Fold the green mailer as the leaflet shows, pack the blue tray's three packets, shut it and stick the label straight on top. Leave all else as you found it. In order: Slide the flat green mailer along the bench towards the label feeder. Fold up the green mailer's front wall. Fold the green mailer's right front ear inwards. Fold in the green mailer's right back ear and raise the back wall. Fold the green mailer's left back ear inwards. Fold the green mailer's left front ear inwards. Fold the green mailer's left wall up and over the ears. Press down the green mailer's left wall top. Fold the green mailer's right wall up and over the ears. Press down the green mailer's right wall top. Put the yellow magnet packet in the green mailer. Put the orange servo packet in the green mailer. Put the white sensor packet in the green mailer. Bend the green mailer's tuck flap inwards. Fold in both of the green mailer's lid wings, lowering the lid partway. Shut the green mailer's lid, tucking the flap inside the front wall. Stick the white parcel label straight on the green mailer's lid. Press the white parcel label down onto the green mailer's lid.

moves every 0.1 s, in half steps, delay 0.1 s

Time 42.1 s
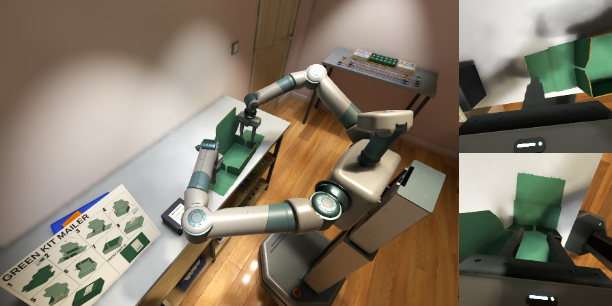C546 R537727497499600501587501450063e616629511 L489734415503600502558497581000e484668329

L488548482
L497530496
hold
hold
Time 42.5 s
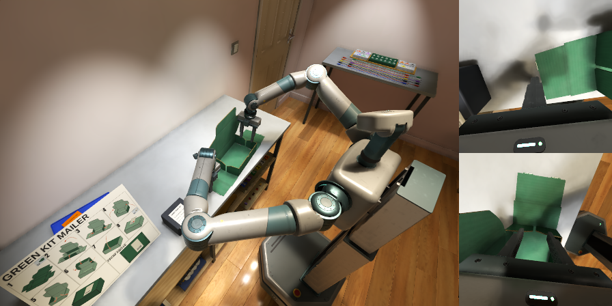C546 R537727497499600501587501450063e616629511 L486742410501600499559500581000e485672326

hold
hold
L504508503
L506514503
L509514509
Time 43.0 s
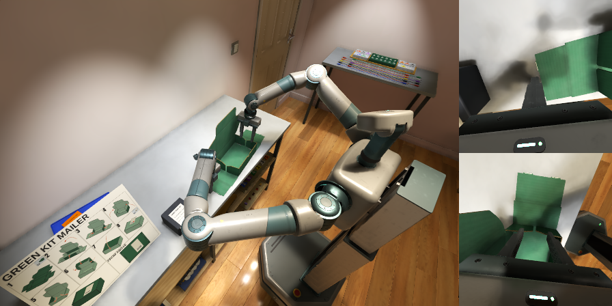C546 R537727497499600501587501450063e616629511 L486744410501600499559500581000e485672326

L510508513
L508502513
L505500509502498502500
L505498509509498511500
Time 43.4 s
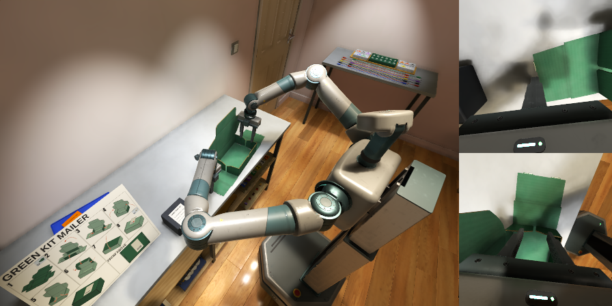C546 R537727497499600501587501450063e616629511 L487745411501600499558500581000e485673327

L503494508517498522500
L505488509526498532500
L505486509530498536500
L507484509530500536500
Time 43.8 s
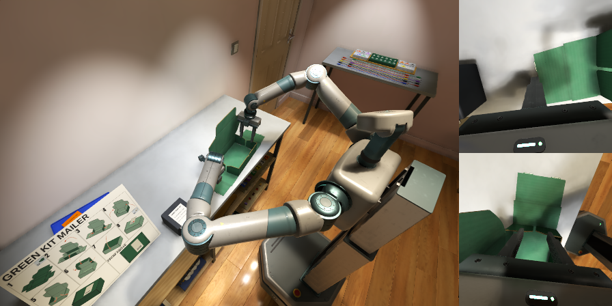C546 R537727497499600501587501450063e616629511 L487744411488599507557501582000e485673323

L507484509530498534500
L509476509527486522500
L511466511526474505500
L514444518528476488500e509482465
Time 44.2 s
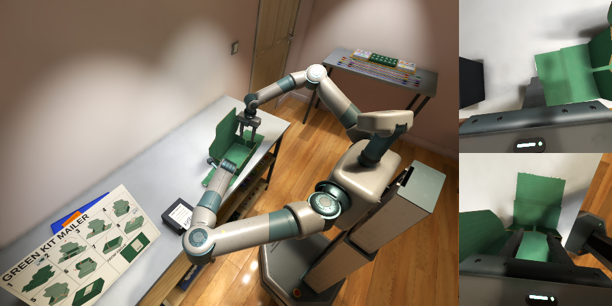C546 R537727497499600501587501450063e616630511 L487740411469593522551497586000e487674315

L517422526533486480500
L525404542533496478500
L531396555531500482500
L539400572520500486500
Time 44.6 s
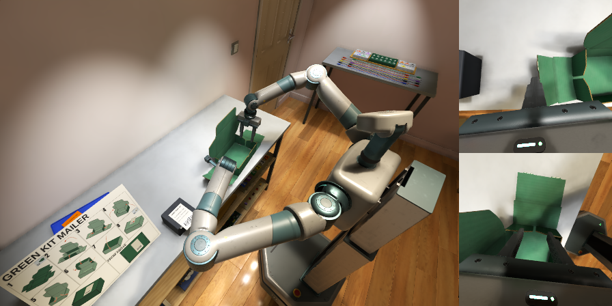C546 R537727497499600501587501450063e616630511 L490729415476591534544479587000e489671310

L546410583509502491500
L553424592494508499500e472458621
L556440594483514508500e473452648
L550458581478514513500e482450651
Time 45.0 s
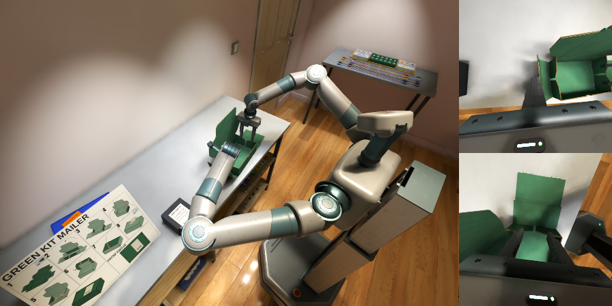C546 R537727497499600501587501450063e616630511 L497715428481591537545474585000e486666320

L538474561476508513511e491454630
L527490544478502513500e499466613
L523502537478498513540
L528528546480498512530
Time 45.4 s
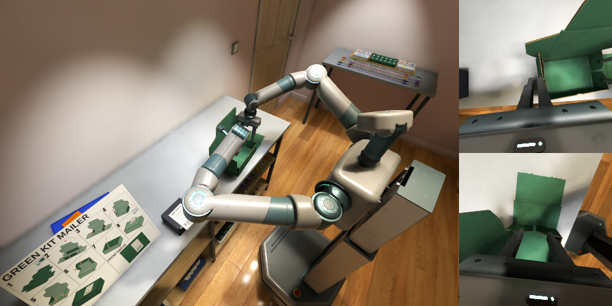C546 R537727497499600501587501450063e616630511 L503711438476593526550489586025e484658342

L535552559483498508528
L534582561484498498500
L533596557485498488508
L521592539490500487500
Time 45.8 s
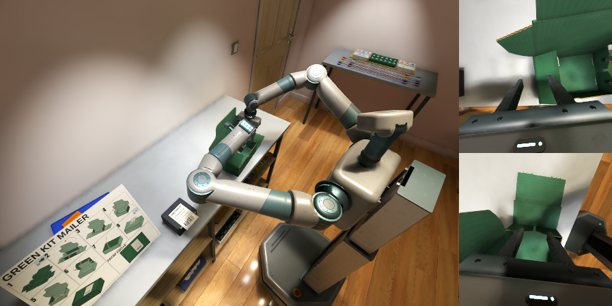C546 R537727497499600501587501450063e616630511 L508719446472595516549500587075e485658360

L513576526495500491496
L505562511
L500556498500500500483
L493552489
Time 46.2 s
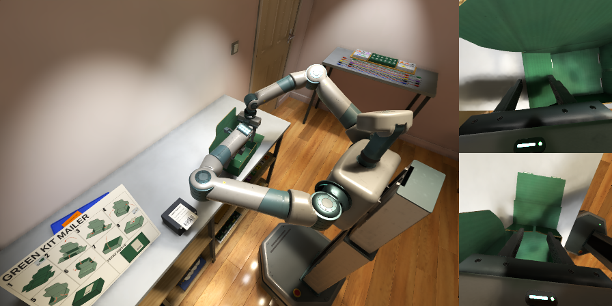C546 R537727497499600500587501450063e616630511 L510732451477597513549500587059e485666367

L490548483500500500486
L488538482
L490524483500500500462
L494508487
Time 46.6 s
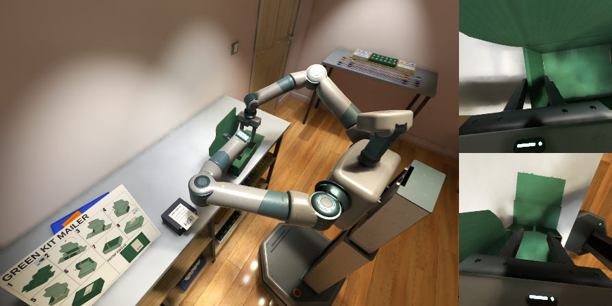C546 R537727497499600500587501450063e616630511 L509739448477597513549500587031e485671365

L494498487
L495500491
L500500500
hold
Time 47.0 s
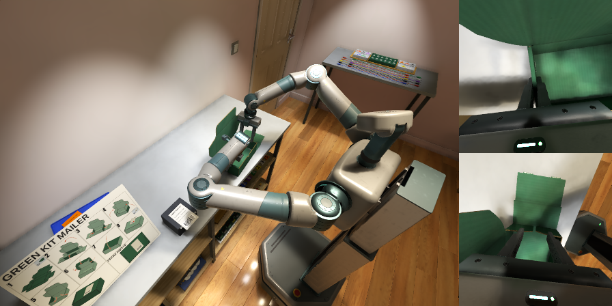C546 R537727497499600501587501450063e616630511 L508739446477596513549500587009e484671362

L500500500500502500497
hold
hold
L500500500500500500500
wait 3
L500514500
L500528500
L500542500
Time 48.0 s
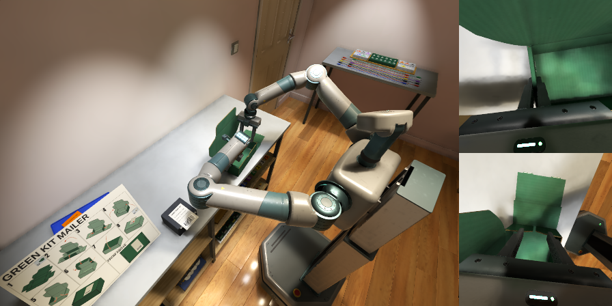C546 R537727497499600500587501450063e616630511 L508739446477596513549500587008e484671362

L500554500
L500556500498500500504e501526504
L500548498498500498500e502518502
L500522500
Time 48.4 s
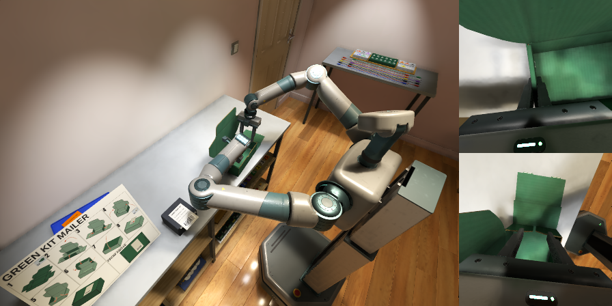C546 R537727496499600500587501450063e615630511 L508743446477596513549500587010e484673363

L500502500500500498516
L500500500
L499490504498500498500
L501454506493500489500
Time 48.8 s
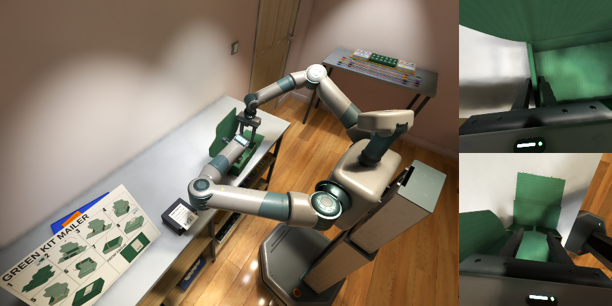C546 R537727496499600500587501450063e616629511 L507743446478597513549500587025e484672362

L503414506487500476500
L505388509480500467500
L508388513479500463503
L515424524484500472500
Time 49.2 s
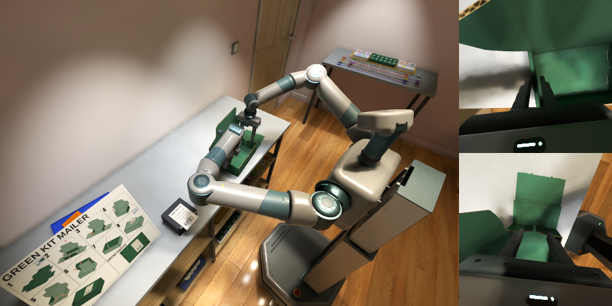C546 R537727496499600500587501450063e616629511 L508731447490599505549500587025e485667363

L520464531
L519500527
L510518517
L503528506
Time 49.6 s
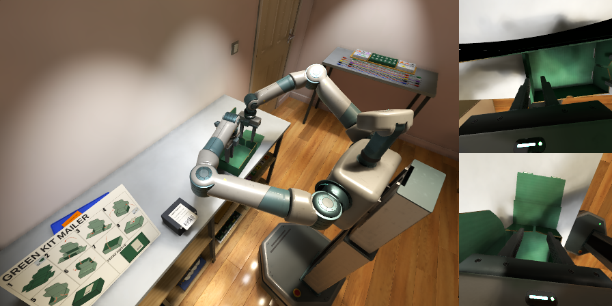C546 R537727496499600500587501450063e616629511 L510724451500600500549500587028e486663370

L500532502
L500536500
L500544500
L500544500
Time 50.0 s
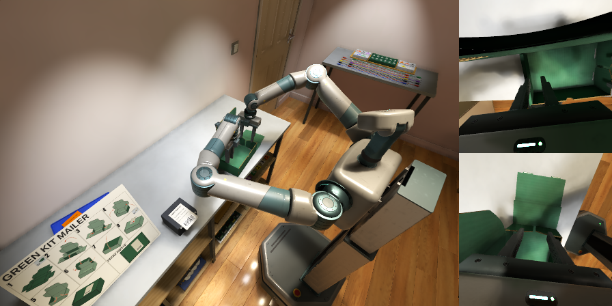C546 R537727496499600500587501450063e615629511 L511726452499600500549500587028e486664371

L500538500
L500510500
L502482502
L507470511
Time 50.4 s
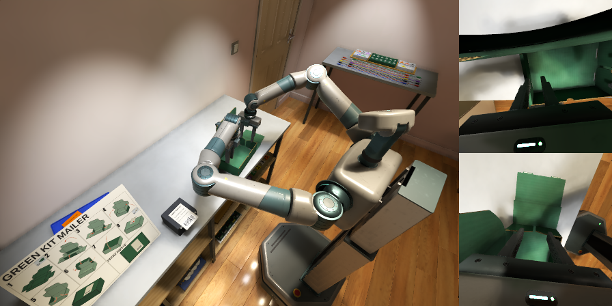C546 R537727496499600500587501450063e615630511 L511726452499600499549502587029e486664372

L511466522
L514474520
hold
L503496504
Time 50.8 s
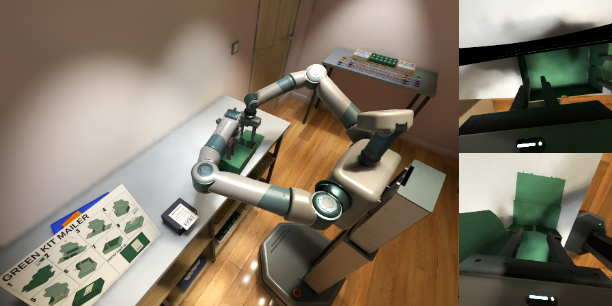C546 R537727496499600500587501450062e616629511 L512722454500600500549500587028e487662374

hold
hold
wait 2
R504504501 L510526517498500498500
R505478505498496498500 L516552530497500494508e510522534
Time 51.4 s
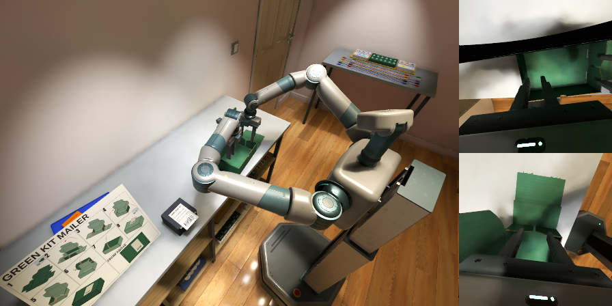C546 R537727496499600500587501450062e616629511 L512722454500600500549500587028e487662374

R511462522498472500500 L518582531e509542536
R519450541500444500495 L514592520499500496517e505548523
R527458552500422502500 L509590505
R531478556500410500486 L508584499500500500500
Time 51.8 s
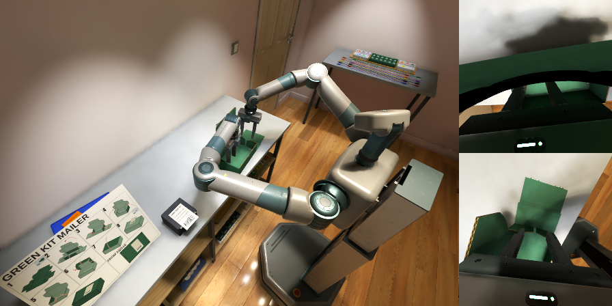C546 R538722501500600500594500467059e619629512 L514734459503600498549500587050e488667378

R532498561500404500500 L504570499
R532508563500400500484e534538535 L502556500
R534514563500398500500 L502536500
R536516563500398500485
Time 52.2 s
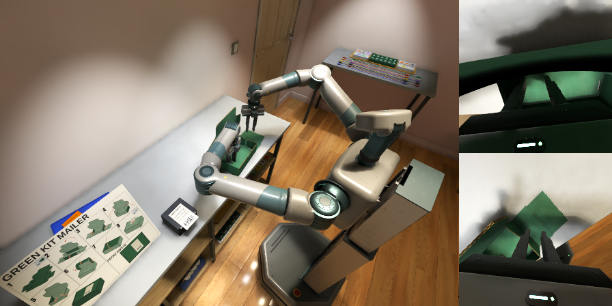C546 R543721510500600499598500520029e625633518 L514744459503600498549500587050e488673378

R538530567500400500500
R543544574500402498492
R548560581500404498500e538554533
R548568583498408498495e535554529
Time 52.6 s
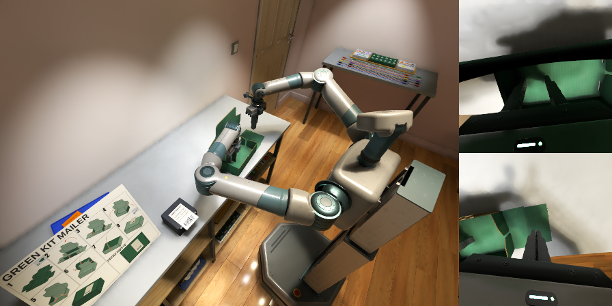C546 R550726522501600499572500570002e632640524 L514744459502600499549500587050e488674379

R543574572498432498500e529554524
R535572557500458500500
R522562535
R512548520
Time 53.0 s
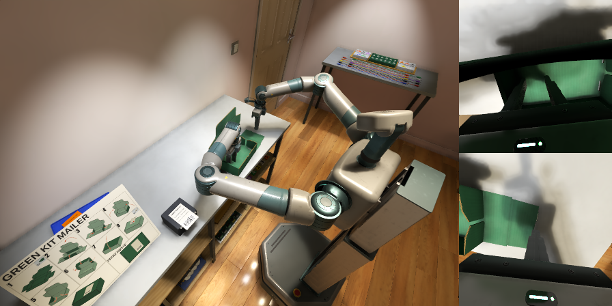C546 R556738533502600499542500591000e637649529 L514744459502600499549500587050e488674378

R503528506
hold
hold
hold
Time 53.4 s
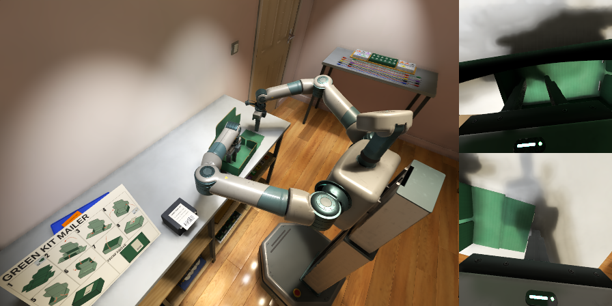C546 R557742535501600499540500591000e638652530 L514744459502600499549500587050e488674379

hold
hold
R498502500
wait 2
R496510499
R494518497
R491518491
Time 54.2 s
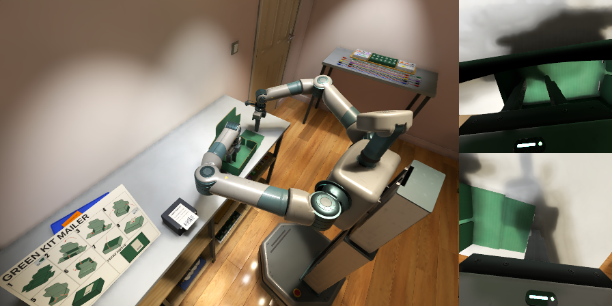C546 R557743535501600499540500591000e638653530 L514744459502600499549500587050e488674379

R490512487
hold
R493504491
R495502493504500513500
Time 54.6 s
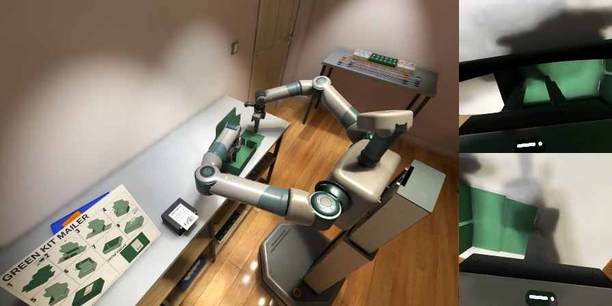C546 R556744534501600500541499591000e637654529 L514744459502600499549500587050e488674379

R495498493511500526500
R495494493515502538500
R495490493517502543500
R495488493516502544500e582490519
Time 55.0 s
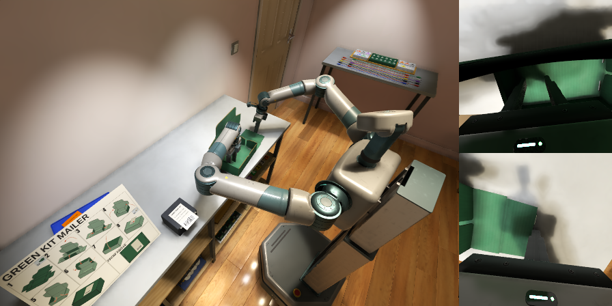C546 R556744534488599507542498591000e647652532 L514744459502600499549500587050e488674379

R495484491515502542500
R496476487504514533500
R496466483491526523500
R493444479475524519500
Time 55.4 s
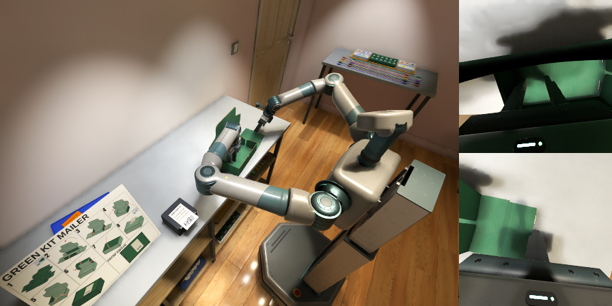C546 R556742533469594516545500590000e656651534 L514744459502600499549500587050e488674378

R486422472465514520500
R477404459463504519500
R469398445468500516500e518480498
R459402430479500509500
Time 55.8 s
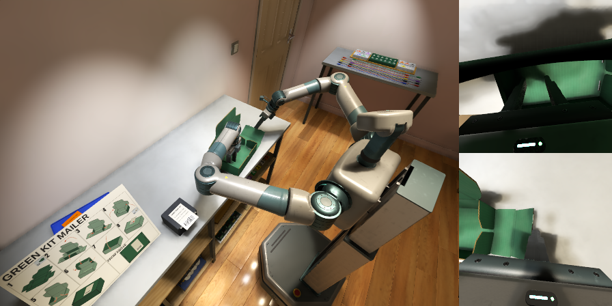C546 R554731530460592505553518583000e663650535 L515744459502600499549500587050e488674379

R452410419488498502500
R445424408503492496500
R446440404513486490500
R454458417522486487500e408436462
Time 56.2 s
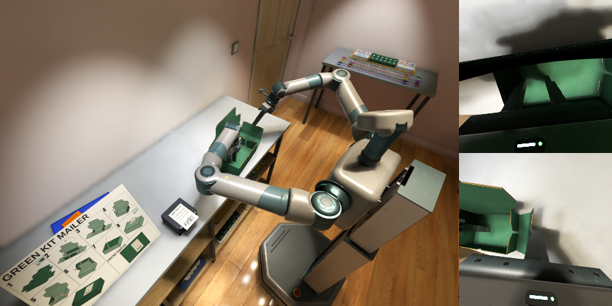C546 R548716518458591497551527582000e659643533 L515744459502600499549500587050e488674379

R466476437524490487511
R476490454524498487500
R479504463522502487530
R474528454520504488500
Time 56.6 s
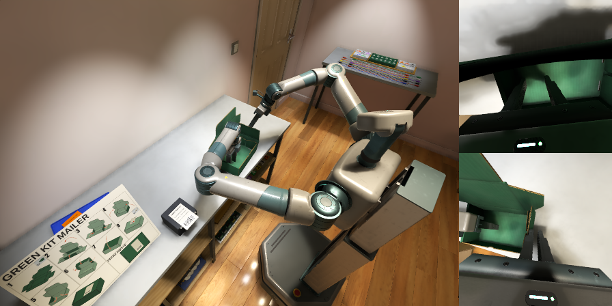C546 R541711506464593506548512587011e645633527 L515744459502600499549500587050e488674379

R467554445515502490527
R465582441506502485500
R467596445496500481509e405542469
R477594463492500483500e428548480
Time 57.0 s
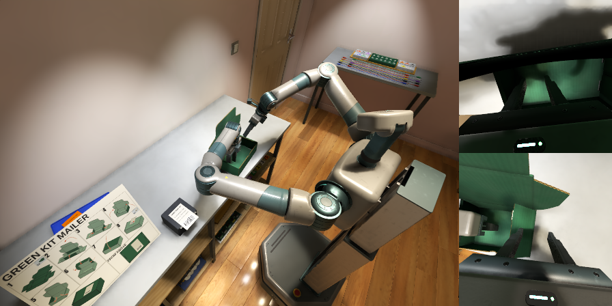C546 R537717498471594516549501587067e631632521 L515744459502600499549500587050e488674379

R485576476493500491495
R497562492
R501556504500500500486
R507554511
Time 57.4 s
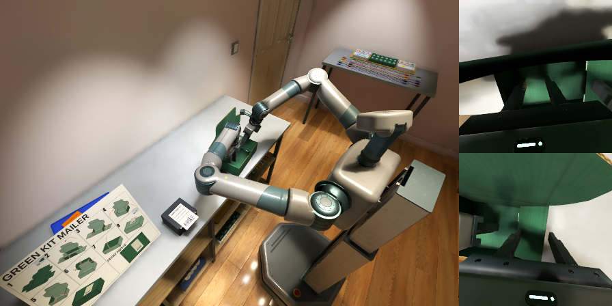C546 R534732493478597512550500587059e621640519 L515744459502600499549500587050e488674379

R510550517500500500486
R512540520
R512524520500500500462
R510508517
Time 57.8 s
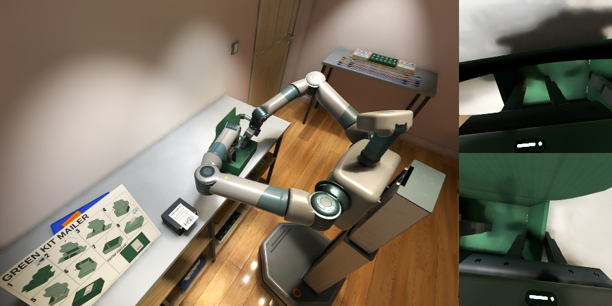C546 R535739495478597512550500587044e622643520 L515744459502600499549500587050e488674379

R508498515
hold
R500500500
hold
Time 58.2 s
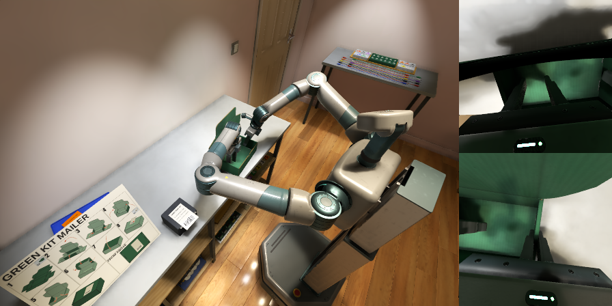C546 R536739498478597512550501587009e624644521 L515744459502600499549500587050e488674379

hold
R500514500
R500528500
R500542500
R500554500500500500500
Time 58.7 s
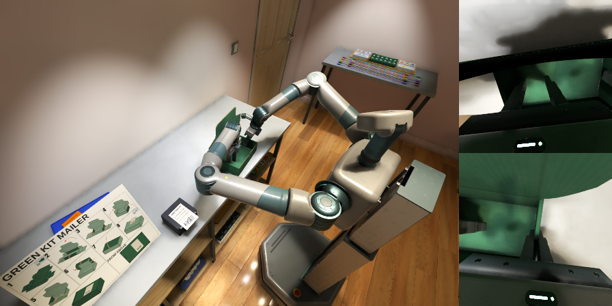C546 R536739498478597513550500587009e623644521 L515744459502600499549500587050e488674379

R500554500
R500544500498500498504
R500522500e492506497
R500506500498500500516
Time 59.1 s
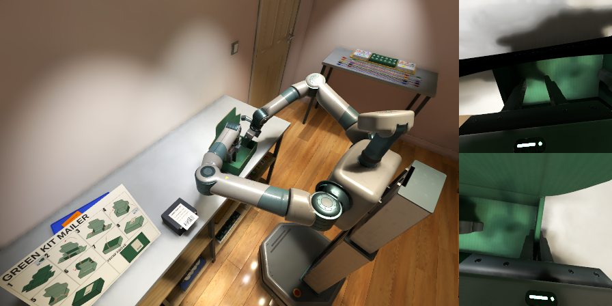C546 R536743498478597513549499587009e623646521 L515744459502600499549500587050e488674379

R500502500
R497496494498500498500
R497460496494500487500
R497418496487502476500
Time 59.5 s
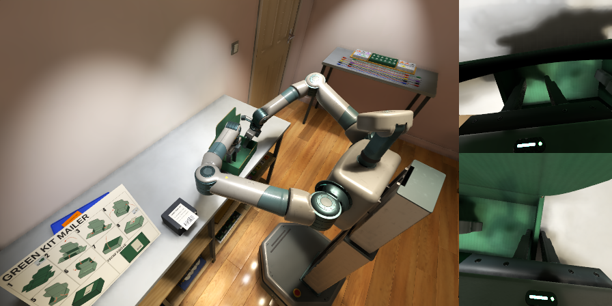C546 R536743498478597512549500587025e623645521 L515744459502600499549500587050e488674379

R495388495480500467500
R494388487478500465503
R487424474483500474500
R482464465490500485500
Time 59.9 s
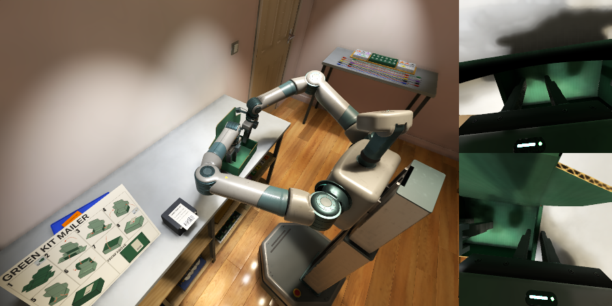C546 R535729497494600504550500587027e619640517 L515744459502600499549500587050e488674379

R486502472
R492520485
R499528496
R500532500
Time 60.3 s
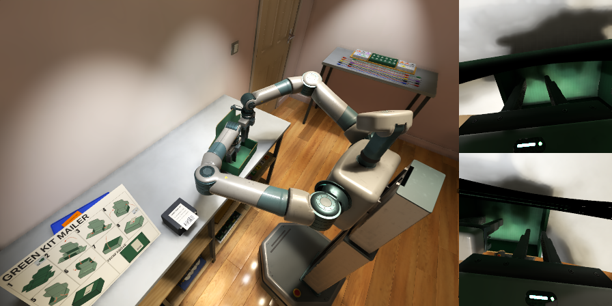C546 R533725492500600500550500587029e613641514 L515744459502600499549500587050e488674379

R500538500
R500546500e492522501
R500548502
R500542502
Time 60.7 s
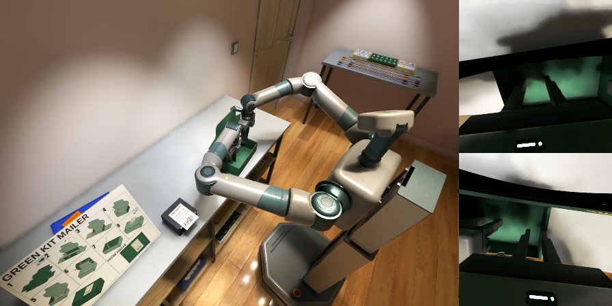C546 R533726492500600501550499587029e613641513 L515744459502600499549500587050e488674379

R500516500
R498488498
R493476489
R488470480
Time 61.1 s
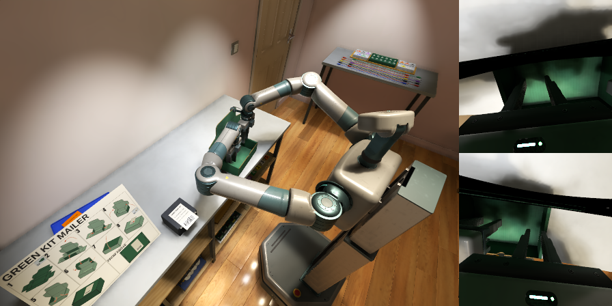C546 R533726492502600502550498587029e612640512 L515744459502600499549500587050e488674379

R490474481
hold
hold
hold
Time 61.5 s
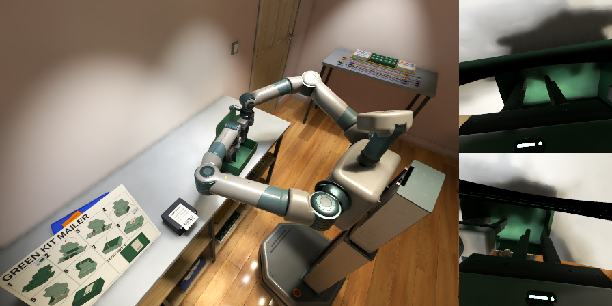C546 R531722489500600500550500587028e612638511 L515744459502600499549500587050e488674379

hold
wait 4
R510486499503500506500 L502478498502500502500
R522470501506500513504 L504432497503500506497
R553458509 L506386497507500511500
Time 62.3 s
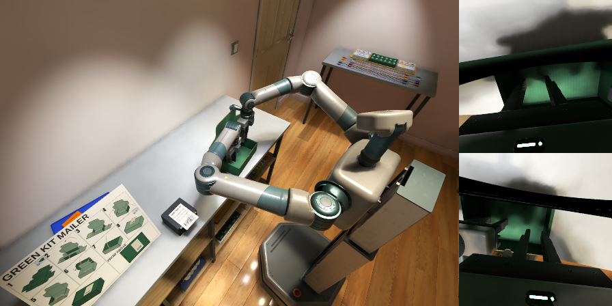C546 R532722489500600500550500587028e612638512 L515744459502600499549500587050e488673379

R587454515505500509510e584456535 L509360493506500513497
R614456525e601460542 L506378487507498511500
R625462530e611468543 L497410479503498508497
R629464535e619476544 L483444461503494506500
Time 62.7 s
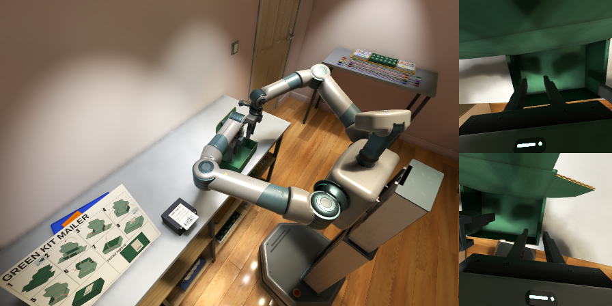C546 R543715492494600504550500587040e626630517 L515725458496600503549500587044e488663377

R631464535e624482540 L470468440501490504500
R633462533e627486535 L455484411502484502500
R627464529e621492528 L444494388502482502503
R592474520 L436498375499480504500
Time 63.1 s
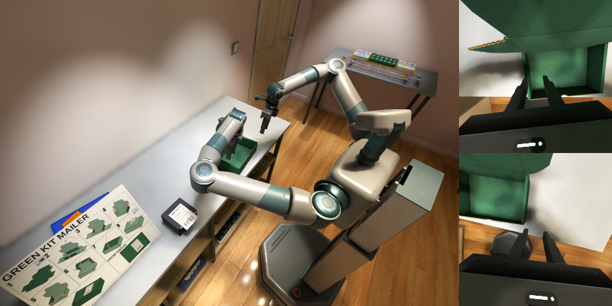C546 R563709498493600504550500587040e647626524 L511718450493600504545500589041e486658368

R551486511 L432500372499480504503
L426500375499478504500
L419502380499478504504e500504373
L414502384501478504500
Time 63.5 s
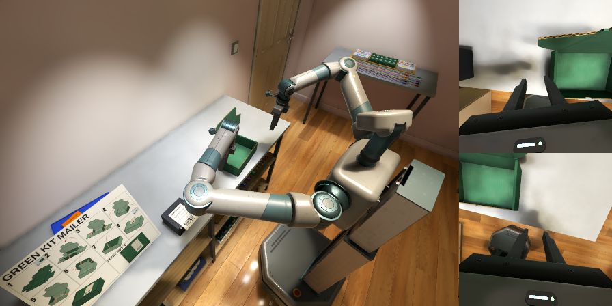C546 R575706501493600503550500587040e659625527 L500718430490599504534500594047e483660346

L414502386501478504509
L412502386501478504500
L415502392499480504500
L439502423499486504500
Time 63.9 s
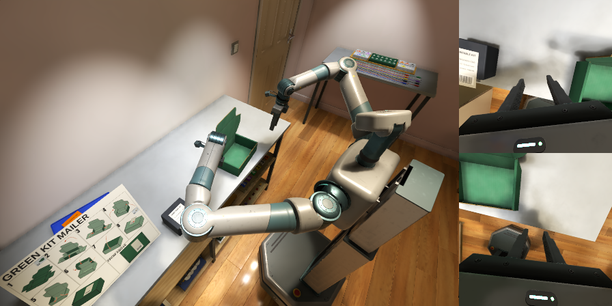C546 R575706501494600503550500587040e658625527 L484718408487599503521499598060e486662320

L469500458
hold
hold
hold
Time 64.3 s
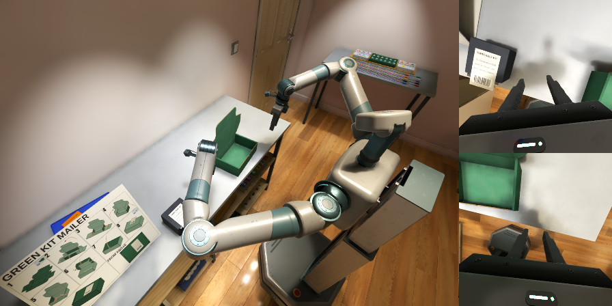C546 R575706501494600503550500587040e658626527 L478719401486599503516500599060e487663315

L502498500
hold
hold
R504496499
hold
